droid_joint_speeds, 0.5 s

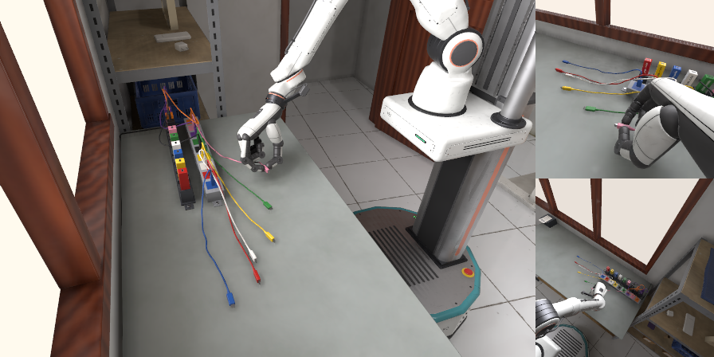R joints 17 36 116 -76 -41 92, 628 16 35, -4 46 -89, 99 10 1, 0, tips 25 53 154, 26 78 157, 9 63 95, -14 59 85, -31 57 77. Torso joints 566. Base. Camera 882 820 651, -25 -76 -61, -95 31 0

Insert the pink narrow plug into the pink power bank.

[-0.08, -0.41, 0.19, 0.32, 0.49, -0.67, 1.00, 0.002, 0.016, -0.006, 0.003, -0.012, -0.007, 0.001, 0.002, -0.009, -0.002, 0.002, -0.009, -0.003, 0.004, -0.008, 0.000, 0.000, 0.000, 0.000]
